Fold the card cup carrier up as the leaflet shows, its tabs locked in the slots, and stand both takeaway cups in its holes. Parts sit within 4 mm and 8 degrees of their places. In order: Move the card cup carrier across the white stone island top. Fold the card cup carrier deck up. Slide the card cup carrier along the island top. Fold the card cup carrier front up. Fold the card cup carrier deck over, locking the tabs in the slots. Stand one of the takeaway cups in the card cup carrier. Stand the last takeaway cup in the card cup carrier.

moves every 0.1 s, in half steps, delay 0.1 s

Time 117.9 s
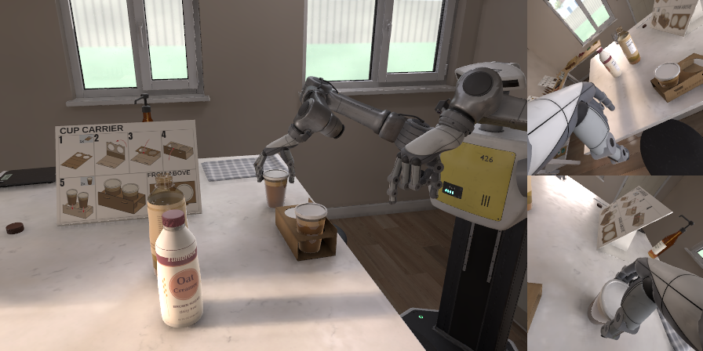C520 R504609543500600500404500526080t511503634i525600636m506598635r489598631e546555625 L571579439500600500595500530053t511497634i516402636m507453580r489456571e672550404

Rt501503500i500497500m500495500r500495500
Rt501503500i500497500m500500499r500495500
Rt501503500i500497500m500501500r500495500
Rt500499500i500497500r500495500
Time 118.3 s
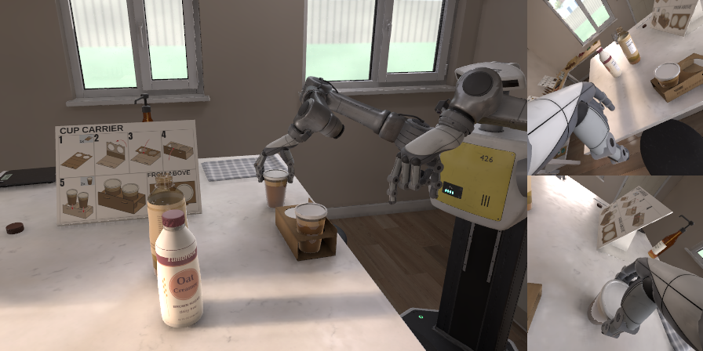C520 R504609543500600500404500526075t511506634i525597636m506596635r489592631e546555625 L571579439500600500595500530053t511497634i516402636m507453580r489456571e672550404

Ri500497500r500495500
Ri500497500r500501500
Ri500497500r500501500
Ri500497500
Ri500496500
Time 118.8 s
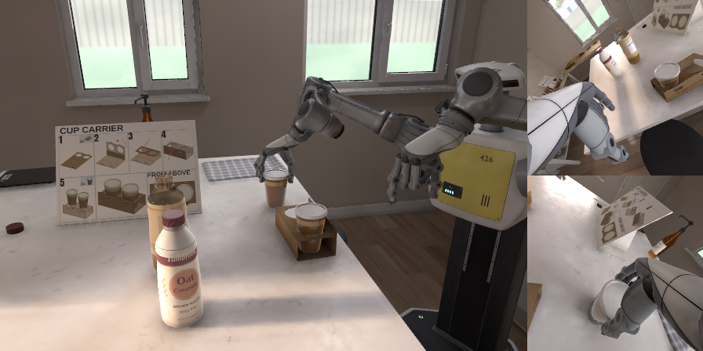C520 R504609543500600500404500526074t511505634i525593636m506597635r489591631e546555625 L571579439500600500595500530053t511497634i516402636m507453580r489456571e672550404

Rt500506500i500498500m500498500r500499500
Rt500513500i500495500m500496500r500498500
Rt501518499i500492499m500495499
Rt500516499i499491499m500495499r500497500
Rt500517499i499488499m500492499
Rt500516499
Rt500516499r500497500
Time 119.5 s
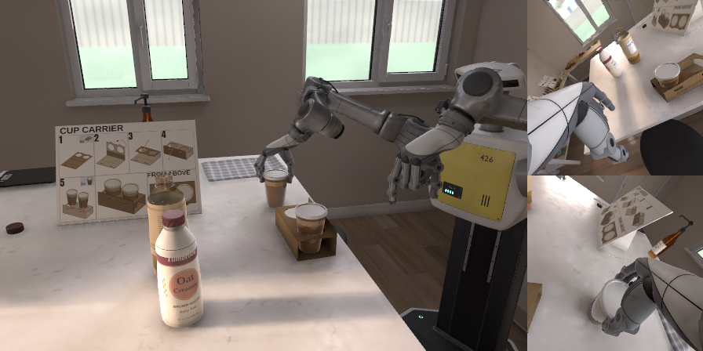C520 R504610543500600500404500526069t512508634i525591635m506595635r488590632e546555625 L571579439500600500595500530053t511497634i516402636m507453580r489456571e672550404

Rt500516499
Rt500517499
R503490500t500517499
R503478500t500517499
R503452500t500517499
R504428499t500517499
R505404496t500517499
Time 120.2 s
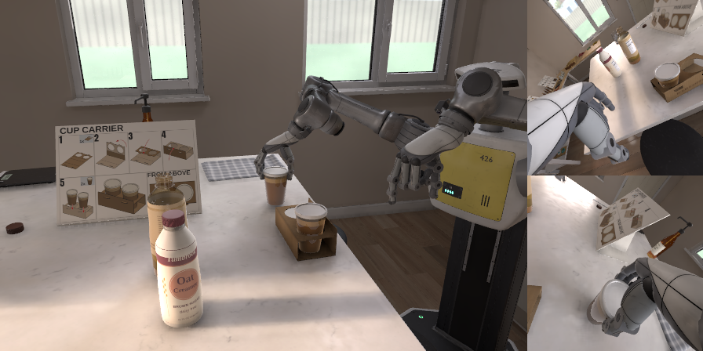C520 R504605543500600500403500526068t512508634i525591635m506595635r488590632e546554625 L570579439500600500595500530053t511497634i516402636m507453580r489456571e672550405

R507396492500496500500t499517499
R512410473501490502500t499517499e502468473
R519432450501484502500t499517499e495470458
R530456424500476500500t499517499e488478446
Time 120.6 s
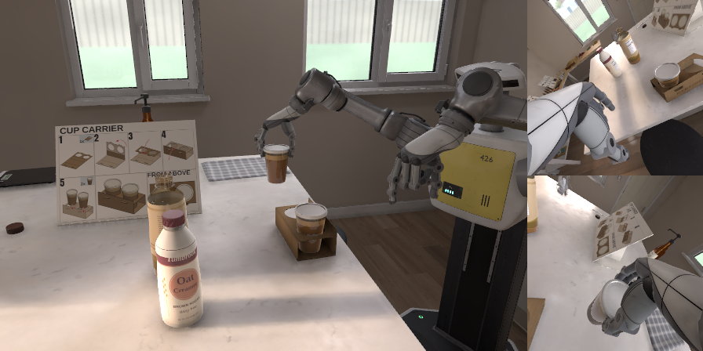C520 R505586540500600500403500523068t512508634i525591635m506595635r488590632e548548622 L571579439500600500595500530053t511497634i516402636m507453580r489456571e672550405

R536472406500468500500t499517499e485482435
R540480398500466500500t499517499e485486431
R540480398498466501500t499517499e486488430
R538482402498468501500t499517499e489490430
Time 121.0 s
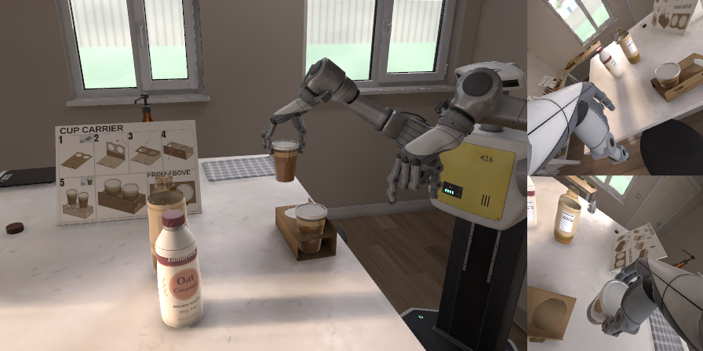C520 R511580522500600500400500502068t512508634i525591635m506595635r488590632e545543610 L570579439500600500595500530053t511497634i516402636m507453580r489456571e672550404

R537484408498468501500t499517499e490492432
R528486428498476501500t499517499r501497499e494496446
R519490453498484501500t499517499
R510494480t498517499
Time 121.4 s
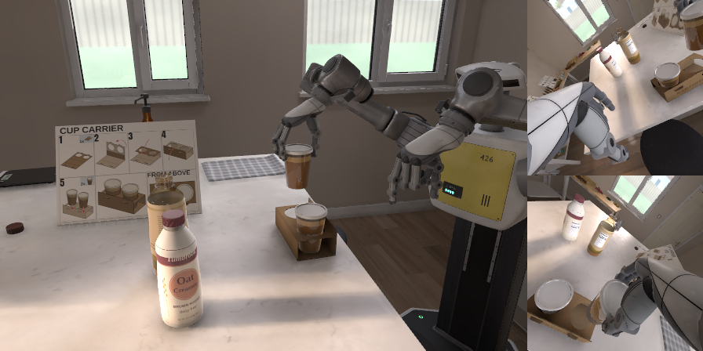C520 R518577502500600501402500480068t512508634i525591635m506595635r488590632e543541597 L571579439500600500595500530053t511497634i516402636m507453580r489456571e672550404

Rt498517499
Rt498517499
Rt498517499
Rt498517499r500497500
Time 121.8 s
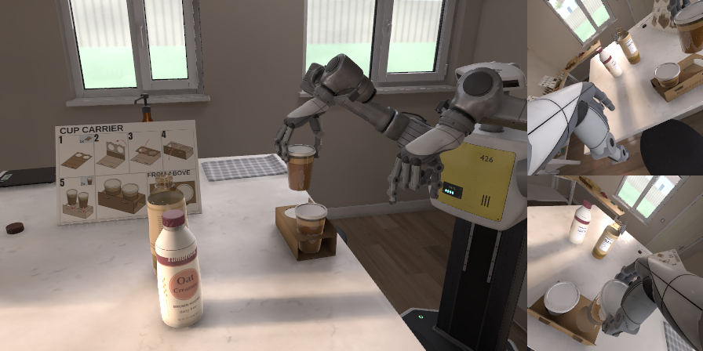C520 R519577500500600500403500477068t512508634i525591635m506595635r489590631e543541595 L571579439500600500595500530053t511497634i516402636m507453580r489456571e672550405

Rt498517499
R503500500t498517499
R504506502t498517499
R502520503t498517499
R502536503t498517499
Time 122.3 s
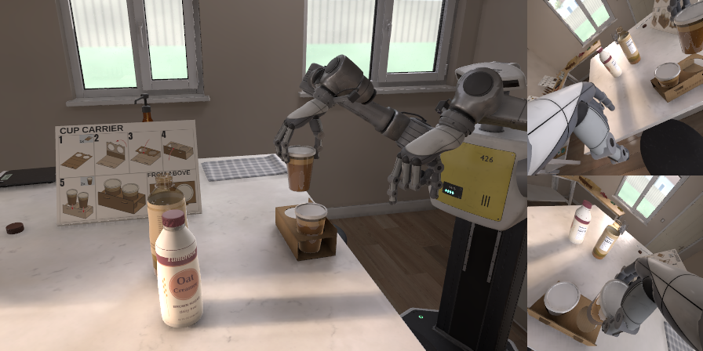C520 R519577499500600500403500477068t512508634i525591635m506595635r489590631e543542595 L571579439500600500595500530053t511497634i516402636m507453580r489456571e672550405

R501550502t498517499
R503556500t498517499
R504560502t498517499
R504556502t498517499e490522500
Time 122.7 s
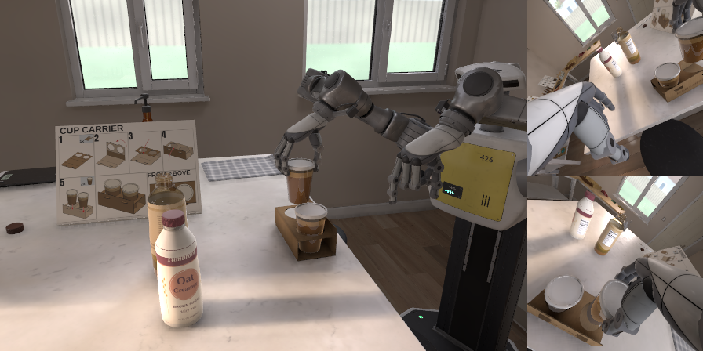C520 R519588500499600500403499477068t512508634i525591635m506595635r489590631e541546596 L571579439500600500595500530053t511497634i516402636m507453580r489456571e672550405

R501550502t498517499e490520497
R501548502t498517499e490520497
R503544500t498517499
R503538500t497517499
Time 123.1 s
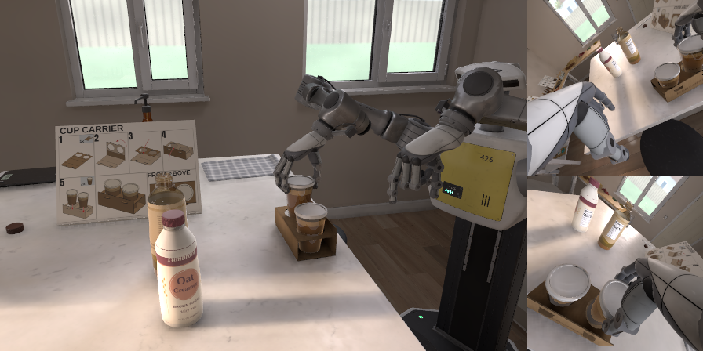C520 R519600500500600500403500477068t512508634i525591635m506595635r489590631e539550596 L571579439500600500595500530053t511497634i516402636m507453580r489456571e672550404

R503528500t497517499
R501520502t497517499
R502514503t497517499
R504508502500498500500t497517499
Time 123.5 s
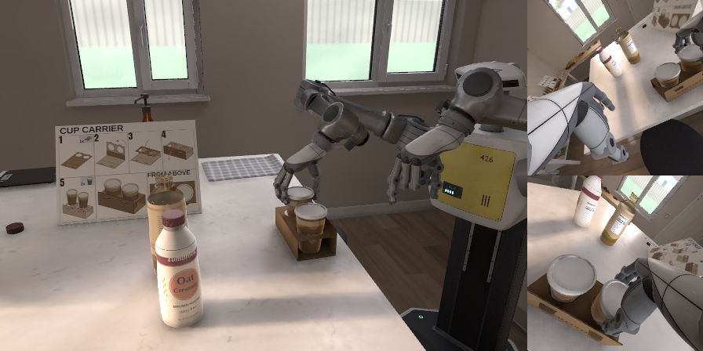C520 R519607500500600500403500477068t512508634i525591635m506595635r489590631e537554596 L571579439500600500595500530053t511497634i516402636m507453580r489456571e672550404

R503504500t498509500i500495500m500497500r500499500
R501502502t500501500i500499500m500499500r500499500
Rt500499500i500501500m500501500r500501500
hold
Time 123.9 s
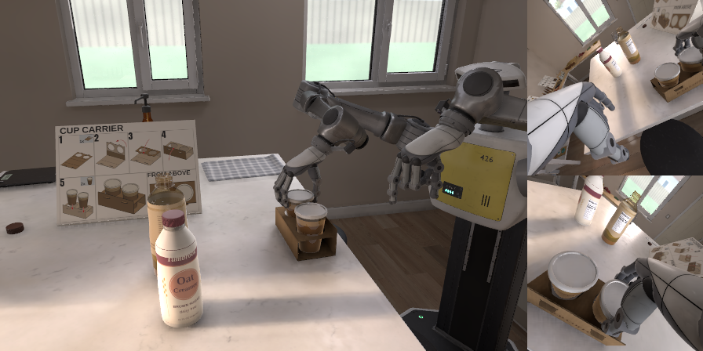C520 R519609500500600500403500477070t511507634i525592635m506595635r489590631e537555596 L571579439500600500595500530053t511497634i516402636m507453580r489456571e672550404

Rt500499500i500501500m500501500r500502500
Ri500501500m500502500r500502500
Rt499496500i500506500m500505500r500505500
Rt499492500i500510500m500508500r500512500
Rt498490500i500512500m500510500r500514500
Ri500509500r500512500
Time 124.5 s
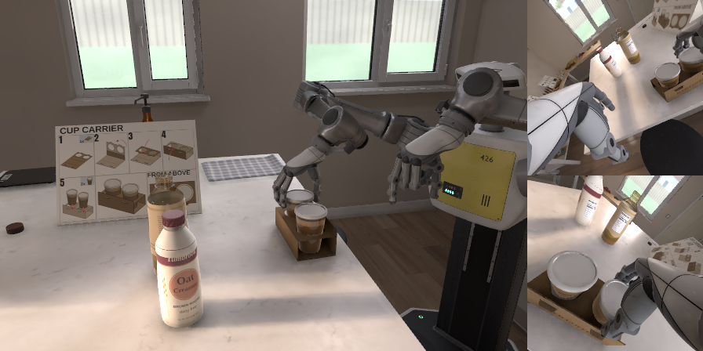C520 R519609500500600500403500477085t510500634i525600635m507602635r489599631e537555596 L571579439500600500595500530053t511497634i516402636m507453580r489456571e672550404

Rr500506500
Rm500501500
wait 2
R501492502 Lt499504500i500496500
R501482502 Lt499507500i500492500
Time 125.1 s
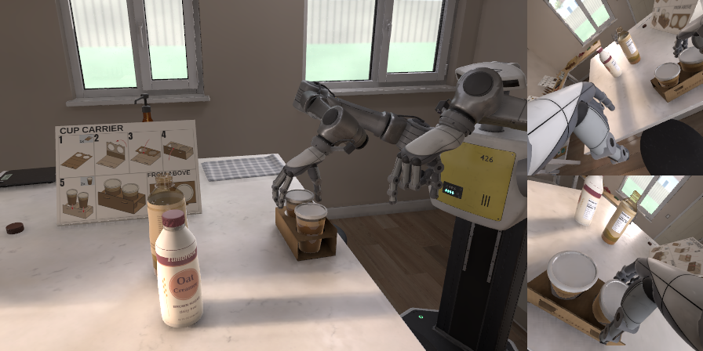C520 R519609500500600500403500477097t509495634i525607635m507608635r489608631e537555596 L571579439500600500595500530053t511497634i516402636m507453580r489456571e672550404

R501466502 Lt498510500i500490500
R504450502 Lt498510499i500490498
R504434502 Li500494499
R505424504t500498500i500502500m500502500r500502500
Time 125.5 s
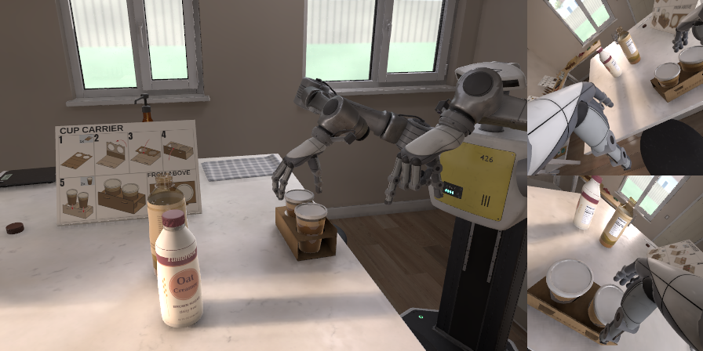C520 R519601500500600500403500477097t509495634i525607635m507608635r489608631e538552597 L571579439500600500595500530071t509508633i516390635m507453580r489456571e672550404

R514422512t499495499i500505499m500505500r500505500e518462504
R528426524
R549438540
R566452553
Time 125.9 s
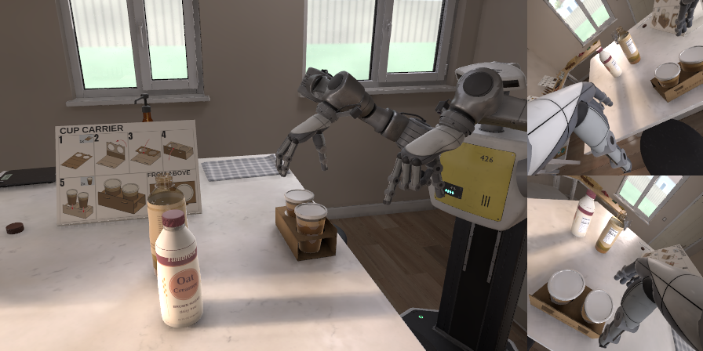C520 R523586503500600500403499477104t509490633i525612635m507612635r488613632e542545599 L571579439500600500595500530073t509510633i516388634m507453580r489456571e672550405

R570462557
R564468554
R551476539
R534484527
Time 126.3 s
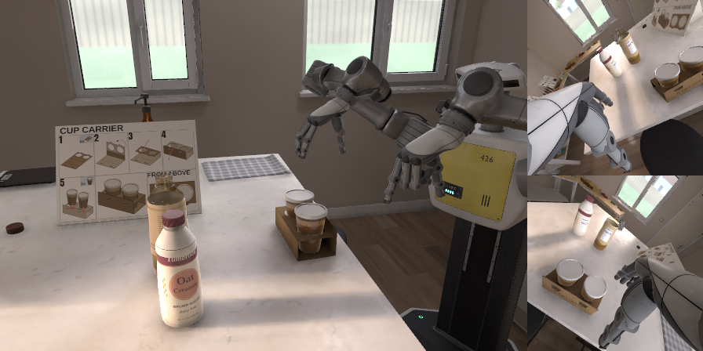C520 R537578514499600499403499477104t509490633i525612634m507612635r488613632e546540608 L571579439500600500595500530073t509510633i516388634m507453580r489456571e672550405

R517492512
R506498505
hold
R503498500
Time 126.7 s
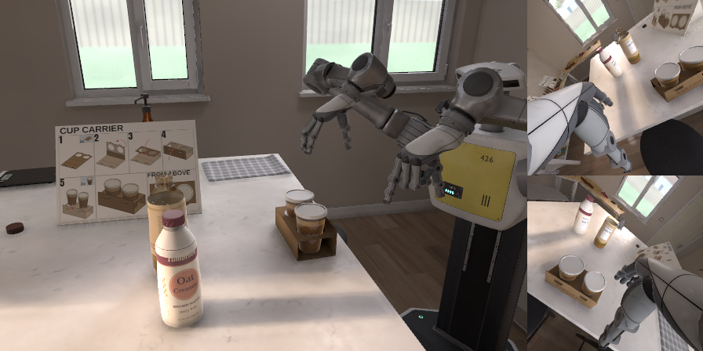C520 R540577517500600500403500477104t509490633i525612634m507612635r488613632e548539611 L571579439500600500595500530073t509510633i516388634m507453580r489456571e672550405

hold
hold
hold
hold
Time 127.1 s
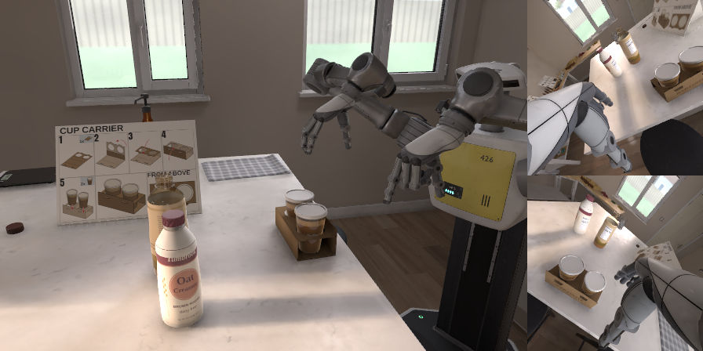C520 R540577517500600500403500477104t509490633i525612634m507612635r488613632e548539610 L571579439500600500595500530073t509510633i516388634m507453580r489456571e672550405

hold
hold
hold
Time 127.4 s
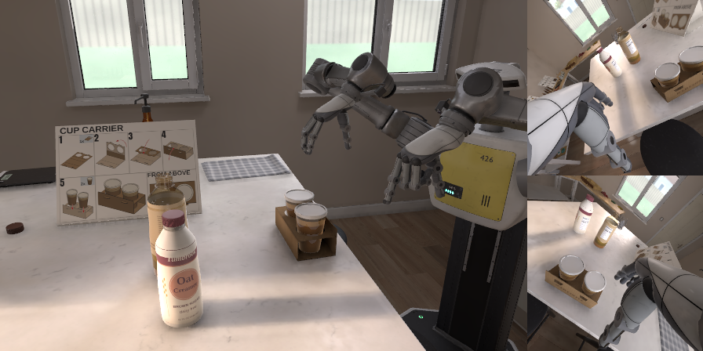C520 R540577517500600500403500477104t509490633i525612634m507612635r488613632e548539610 L571579439500600500595500530073t509510633i516388634m507453580r489456571e672550405

hold
hold
hold
hold
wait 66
done
